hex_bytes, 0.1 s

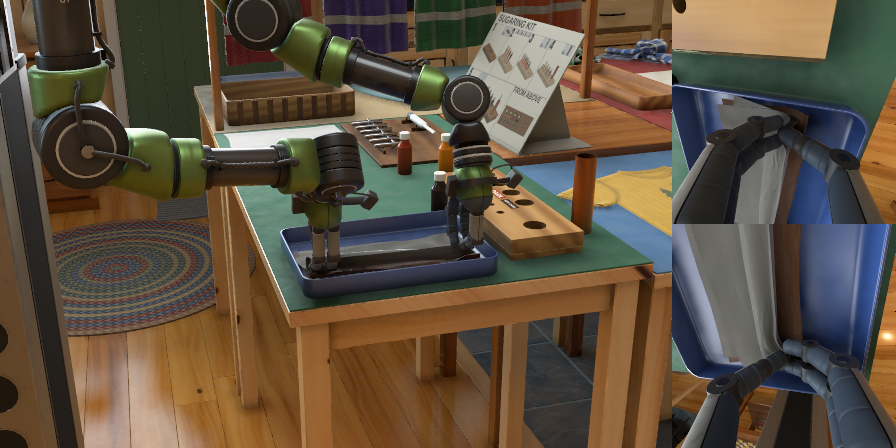R -41 556 1274, -6 96 26, 22 26 -94, 0, tips 0 -5 141, 12 8 145, -12 6 144. L 195 555 1330, -6 97 25, 22 26 -94, 0, tips 0 3 141, 12 -9 144, -12 -8 144. Base. Camera 1389, -1 36 93, 100 3 0

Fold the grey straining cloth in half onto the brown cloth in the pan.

801801805800800800FFD800800800800800800800800800800800800800800800FFF800800800800800800800800800800800800
